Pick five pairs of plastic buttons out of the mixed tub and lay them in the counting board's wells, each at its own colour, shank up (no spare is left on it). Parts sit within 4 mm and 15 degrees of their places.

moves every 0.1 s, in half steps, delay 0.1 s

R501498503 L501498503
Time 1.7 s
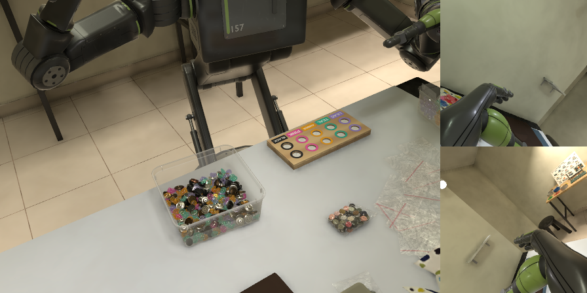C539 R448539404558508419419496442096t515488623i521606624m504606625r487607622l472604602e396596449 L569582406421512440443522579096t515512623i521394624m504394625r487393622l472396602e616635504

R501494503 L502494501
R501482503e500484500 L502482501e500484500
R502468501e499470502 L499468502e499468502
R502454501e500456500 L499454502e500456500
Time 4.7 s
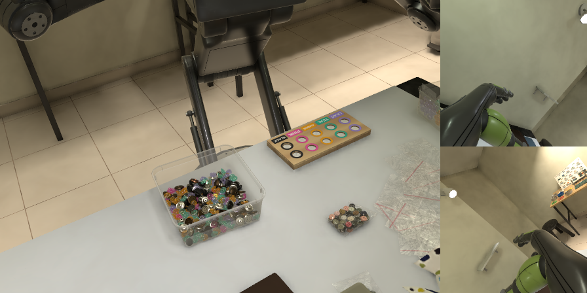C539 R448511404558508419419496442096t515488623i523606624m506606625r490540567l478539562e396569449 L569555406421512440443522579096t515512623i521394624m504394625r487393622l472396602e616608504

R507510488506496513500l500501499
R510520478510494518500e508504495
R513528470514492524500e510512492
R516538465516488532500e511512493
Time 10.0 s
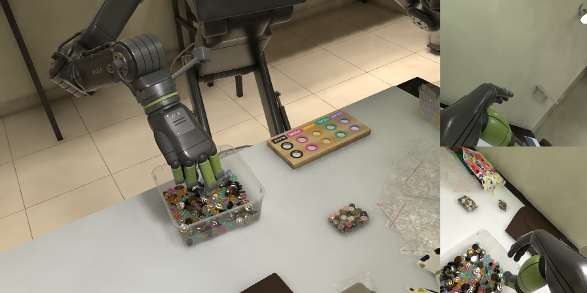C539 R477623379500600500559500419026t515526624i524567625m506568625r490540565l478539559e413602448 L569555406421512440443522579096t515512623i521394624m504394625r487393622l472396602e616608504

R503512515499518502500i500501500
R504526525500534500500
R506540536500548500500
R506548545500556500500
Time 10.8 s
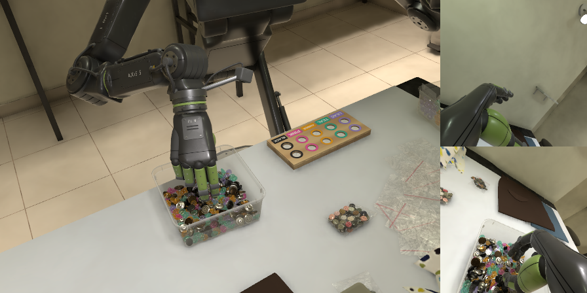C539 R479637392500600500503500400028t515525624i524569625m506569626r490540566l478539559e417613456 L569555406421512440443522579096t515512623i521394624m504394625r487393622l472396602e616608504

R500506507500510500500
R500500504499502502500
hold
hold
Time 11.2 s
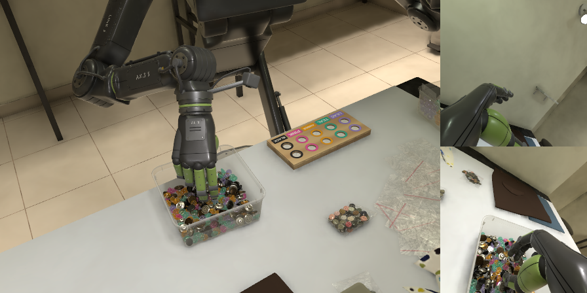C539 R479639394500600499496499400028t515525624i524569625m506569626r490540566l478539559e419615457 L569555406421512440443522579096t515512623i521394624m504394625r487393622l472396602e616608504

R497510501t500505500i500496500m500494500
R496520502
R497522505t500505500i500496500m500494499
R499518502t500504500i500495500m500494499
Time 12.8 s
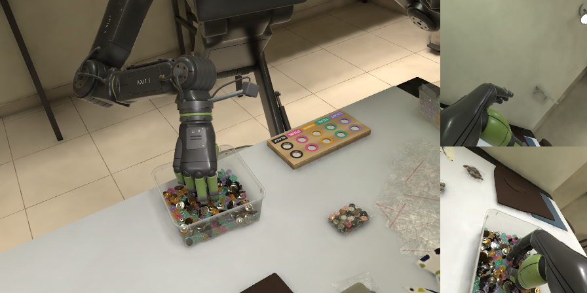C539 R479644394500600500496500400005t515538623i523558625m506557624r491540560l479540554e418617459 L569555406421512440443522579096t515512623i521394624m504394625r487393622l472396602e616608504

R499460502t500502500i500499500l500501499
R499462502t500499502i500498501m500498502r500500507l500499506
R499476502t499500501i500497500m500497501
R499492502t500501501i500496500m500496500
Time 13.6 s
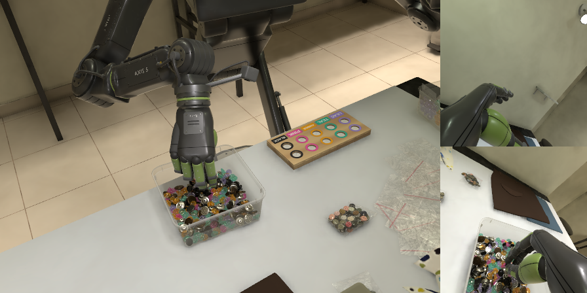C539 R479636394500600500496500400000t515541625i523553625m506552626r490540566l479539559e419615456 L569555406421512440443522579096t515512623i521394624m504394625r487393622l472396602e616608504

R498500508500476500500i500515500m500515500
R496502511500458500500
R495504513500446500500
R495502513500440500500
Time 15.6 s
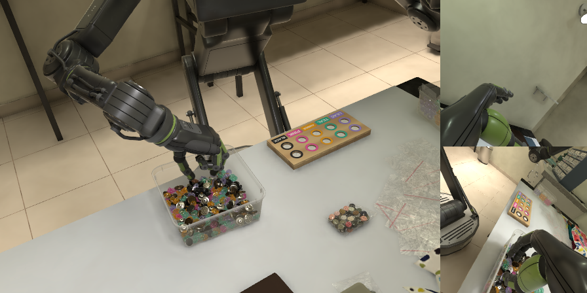C539 R475640405500600500591500541028t515525624i523568625m506568625r490540566l479539559e410601450 L569555406421512440443522579096t515512623i521394624m504394625r487393622l472396602e616608504

R499498502
hold
hold
R497508501t500506500i500496500m500495500
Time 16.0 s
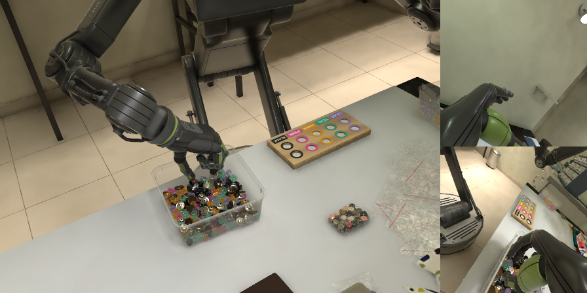C539 R475640405500600501589500546028t515525624i523568625m506568625r490540566l479539559e412601449 L569555406421512440443522579096t515512623i521394624m504394625r487393622l472396602e616608504

R497518501
R497520501t500506500i500496500m500495500
R500518500t500505500i500496500m500495500
R502514501t500504500i500496500m500495500
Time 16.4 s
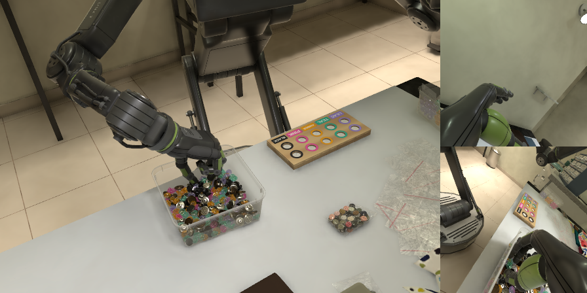C539 R474644405500600501589500545016t515532625i523564625m506563626r490540566l479539559e412602449 L569555406421512440443522579096t515512623i521394624m504394625r487393622l472396602e616608504

R501510503t500504500i500495500m500495500
R499506502t500499500i500495500m500495500
Ri500501500m500495500
R499502502i500502500m500495500
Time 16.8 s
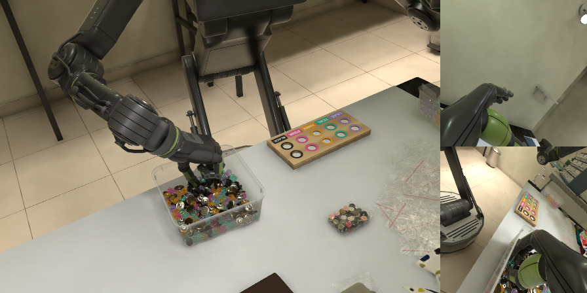C539 R475646405500600500589500545008t515534625i524559625m506556626r490540566l479539559e412603450 L569555406421512440443522579096t515512623i521394624m504394625r487393622l472396602e616608504

Rt500503499i500499500m500499499
Rt501508498i500495499m500499498r500500499l500500499
Rt501508498m500499498r500500497l501500497
R499492502
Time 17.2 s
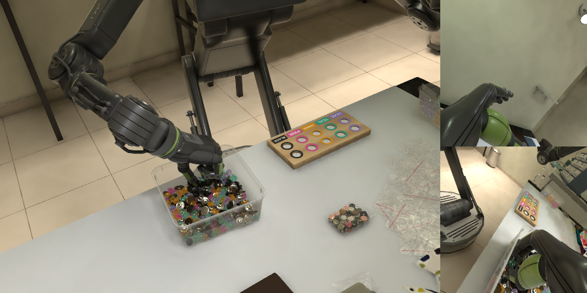C539 R475646405500600501589500545004t515537624i524557625m506554625r490540565l479539559e412603449 L569555406421512440443522579096t515512623i521394624m504394625r487393622l472396602e616608504

R499484502m500497499r500500497l501500498
R499472502t500501500i500499500r500500497l500500498
R501464503
R501462503r499501498l500501498
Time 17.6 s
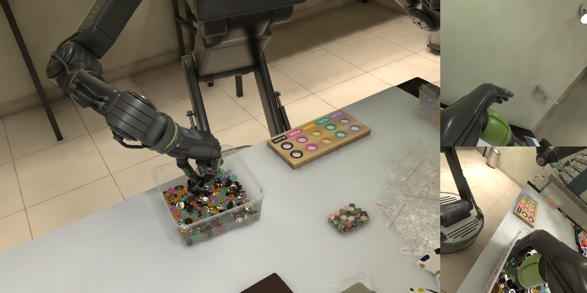C539 R474642405500600500589500545003t515537624i524557625m506555625r491540561l479540555e412602449 L569555406421512440443522579096t515512623i521394624m504394625r487393622l472396602e616608504

R499464502
R499476502t500503500i499499500
hold
Ri500498500m500497499
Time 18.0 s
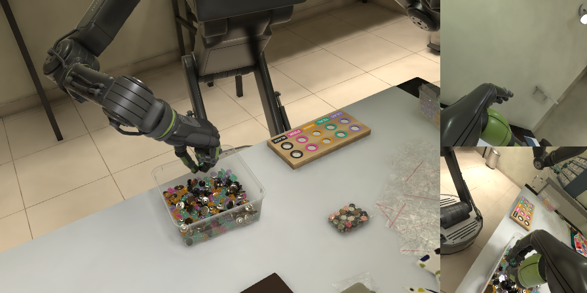C539 R474636405500600500589500545002t515538624i523556625m506554625r490541560l479541554e411600448 L569555406421512440443522579096t515512623i521394624m504394625r487393622l472396602e616608504

Rt499503499
Rt499504499i500497499m500496498
Rm500495498
hold
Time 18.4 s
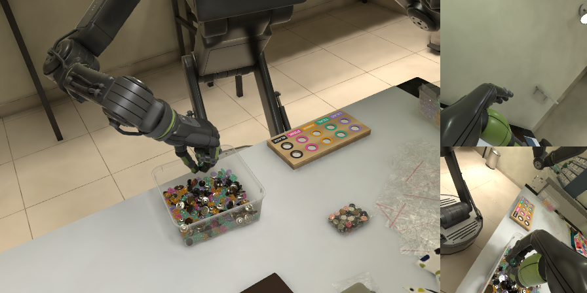C539 R474636405500600501589500545002t515538624i524556625m506554625r490541560l479541554e411600448 L569555406421512440443522579096t515512623i521394624m504394625r487393622l472396602e616608504

hold
hold
hold
hold
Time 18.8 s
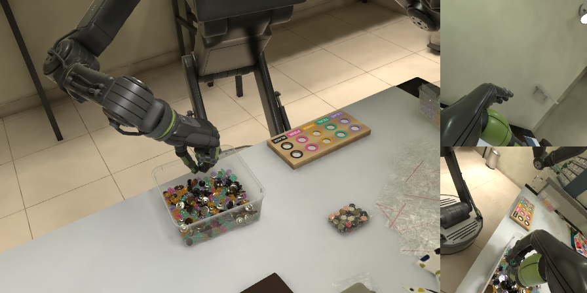C539 R474636405500600501589500545001t515538624i524555625m507553626r490541560l479541554e411600448 L569555406421512440443522579096t515512623i521394624m504394625r487393622l472396602e616608504

hold
hold
hold
hold
R519488495497496501500
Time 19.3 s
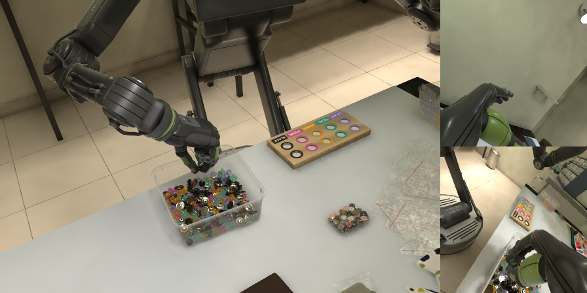C539 R474636405500600501589500545001t515538624i524555625m507553626r490541560l479541554e411600448 L569555406421512440443522579096t515512623i521394624m504394625r487393622l472396602e616608504

R542478488497492501500t501504499i500499500m499496498
R568466482499486502500l500500501
R587462479500482500500r500500501
R602470481500478500500
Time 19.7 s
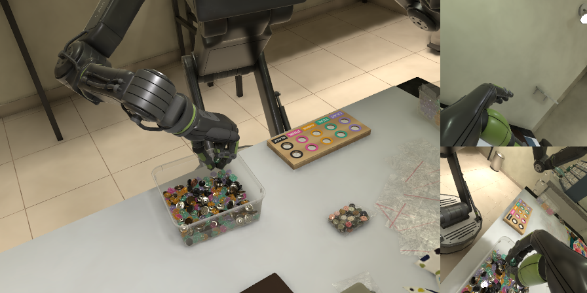C539 R485632401500600500585500552001t515538624i524555625m506553626r490541560l478541554e419599443 L569555406421512440443522579096t515512623i521394624m504394625r487393622l472396602e616608504

R606488486499478502500
R603512491497480501500
R598534495498482499500
R592548501498484499500
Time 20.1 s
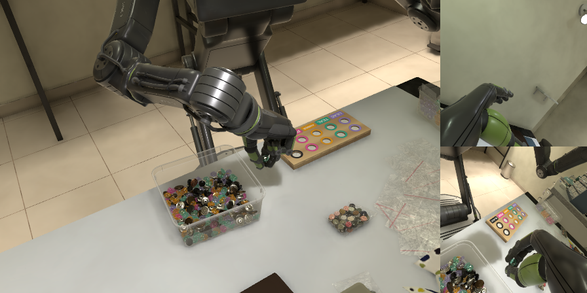C539 R508632398499600500576500565001t515538624i524555625m506553626r490541561l478541555e442596433 L570555406421512440443522579096t515512623i521394624m504394625r487393622l472396602e616608504

R585550506498484499500
R561540506498488499500
R539528504498494499500
R517512503
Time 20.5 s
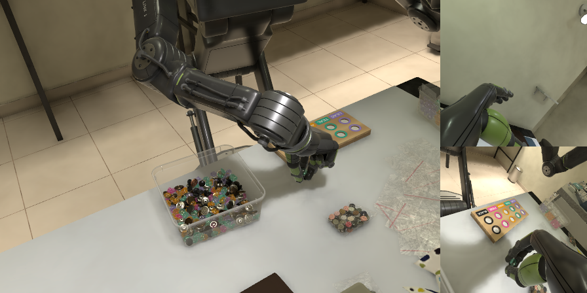C539 R524641399499600500569500572001t515538624i524555625m506553626r490541561l478541555e460595433 L570555406421512440443522579096t515512623i521394624m504394625r487393622l472396602e616608504

hold
R497498501
hold
Rt499503499
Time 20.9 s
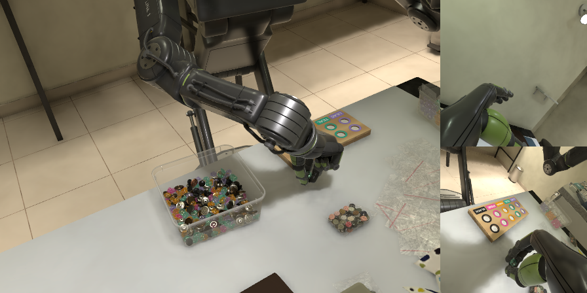C539 R526643399500600500568500573001t515538624i524555625m506553626r490541561l478541555e463595433 L570555406421512440443522579096t515512623i521394624m504394625r487393622l472396602e616608504

hold
R491502499
R484510495
R479516492
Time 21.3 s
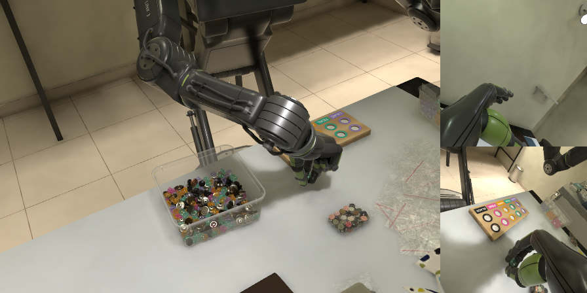C539 R526644399500600500569500573001t515538624i524555625m506553626r490541561l478541555e462596433 L570555406421512440443522579096t515512623i521394624m504394625r487393622l472396602e616608504

R478518494
R483516497
R493512500500498500500
R499506502
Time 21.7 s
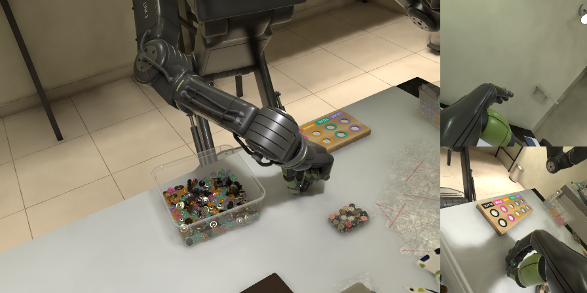C539 R522648398500600500569500573001t515538624i524555625m506553626r490541561l478541555e461597433 L570555406421512440443522579096t515512623i521394624m504394625r487393622l472396602e616608504

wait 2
R497498501
hold
Rt501499500i500499500m500499500l501500500
Ri500499500m500499500
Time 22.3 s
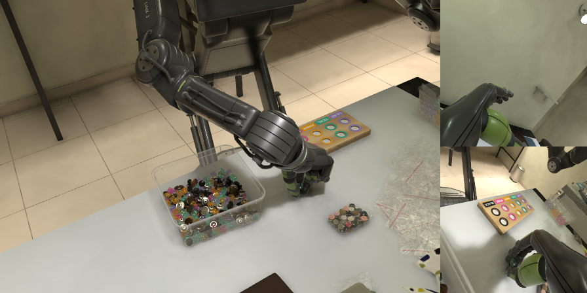C539 R522649398500600500568500573001t515538624i524555625m506553626r490541561l478541555e462597434 L570555406421512440443522579096t515512623i521394624m504394625r487393622l472396602e616608504

Ri500500499m500500499
Rt501499500i500501500
hold
hold
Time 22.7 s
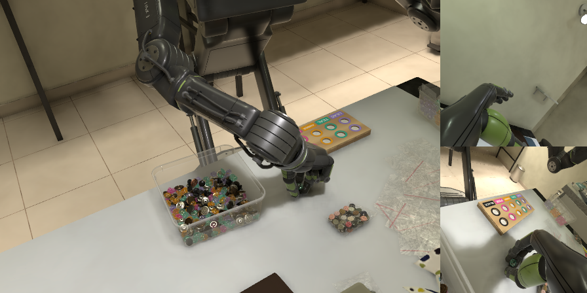C539 R522649398500600500568500573004t516536624i524556625m506554625r490541561l479541555e462597434 L570555406421512440443522579096t515512623i521394624m504394625r487393622l472396602e616608504

Rt499499500i500499500m500500501
Rt499498500
Rt499498500
Rt499498500
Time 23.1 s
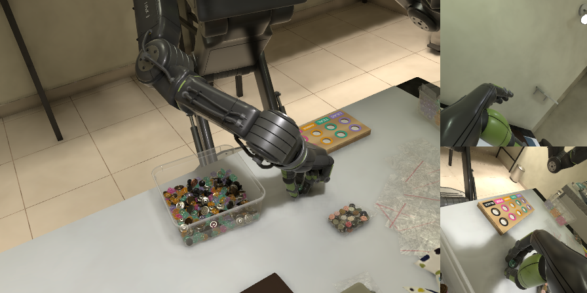C539 R522649398500600500568500573005t516535625i524555625m506554626r490541561l479541555e462597434 L570555406421512440443522579096t515512623i521394624m504394625r487393622l472396602e616608504

hold
hold
hold
hold
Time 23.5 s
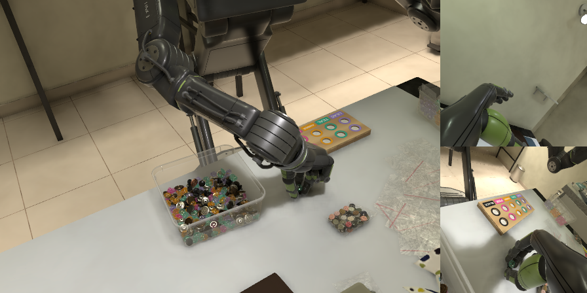C539 R522649398500600500568500573006t515533625i524555625m506554626r490541561l479541555e462597434 L570555406421512440443522579096t515512623i521394624m504394625r487393622l472396602e616608504

hold
R497498501
hold
hold
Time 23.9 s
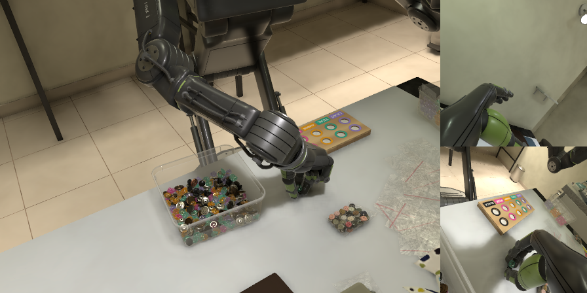C539 R522649397500600500568500573006t515533625i524555625m506554626r490541561l479541555e462597434 L570555406421512440443522579096t515512623i521394624m504394625r487393622l472396602e616608504

R498492503t500504500i499497500m500497499r500499505l500498505
R498488503t500506500i499495500
R497486501t500506500
R497486501t500506500
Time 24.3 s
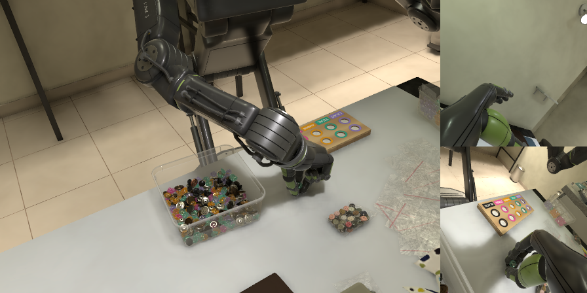C539 R522648398499600500568500573000t515537625i524552626m506551625r490540565l478539559e461597433 L570555406421512440443522579096t515512623i521394624m504394625r487393622l472396602e616608504

R499486502
R499488502t500505498i500497499m500497499r500500499l501501499
Rr500501498l501501498
Rr500500497l501500497
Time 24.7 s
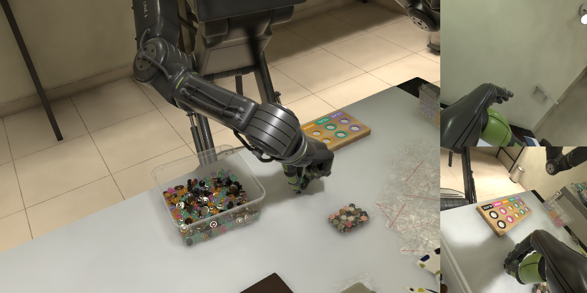C539 R522645397500600500568500573000t515541624i524550625m506550625r490540565l479539559e461596433 L570555406421512440443522579096t515512623i521394624m504394625r487393622l472396602e616608504

Rr500500497l500500497
hold
Rr500501498
R506498506l500501499
R514498508
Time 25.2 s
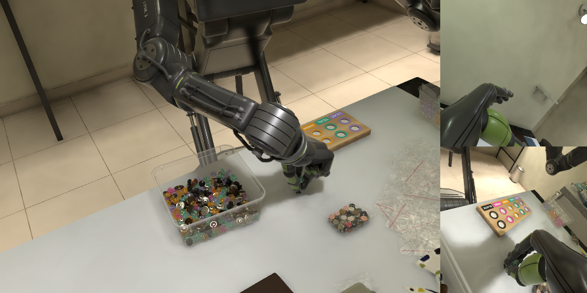C539 R522645397500600500568500573000t515540624i524550625m506549625r490540562l479539556e461596433 L570555406421512440443522579096t515512623i521394624m504394625r487393622l472396602e616608504

R522498510e513494498
R526498511
R526500511
R524506510
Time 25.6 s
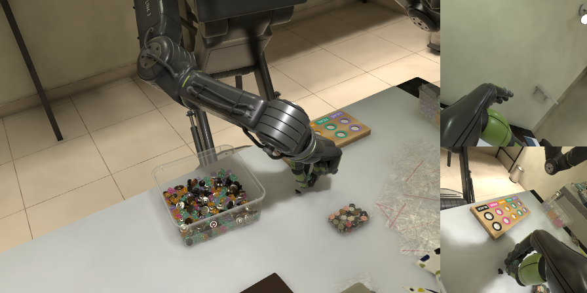C539 R525645399500600500568500573000t515540624i524549625m506549625r490541561l478540555e463595433 L570555406421512440443522579096t515512623i521394624m504394625r487393622l472396602e616608504

R517510507
R512510507
R504510505
R499508502
